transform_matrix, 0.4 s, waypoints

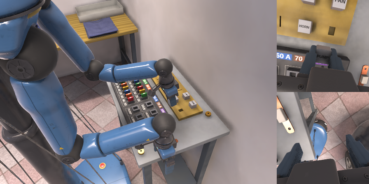R 363 -284 66, 0 0 -100, 0 -100 0, 94. L 528 -32 87, 21 0 -98, 0 -100 0, 28. Base. Camera 188 -635 806, 20 70 -69, 94 -34 -7
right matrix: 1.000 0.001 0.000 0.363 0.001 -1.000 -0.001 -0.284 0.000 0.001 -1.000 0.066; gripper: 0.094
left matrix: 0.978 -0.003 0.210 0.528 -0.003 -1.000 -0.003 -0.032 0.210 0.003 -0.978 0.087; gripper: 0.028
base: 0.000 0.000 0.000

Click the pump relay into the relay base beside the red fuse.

right matrix: 1.000 0.001 0.001 0.363 0.001 -1.000 -0.002 -0.284 0.001 0.002 -1.000 0.067
left matrix: 0.978 -0.003 0.208 0.402 -0.002 -1.000 -0.001 0.017 0.208 0.001 -0.978 0.090; gripper: 0.000
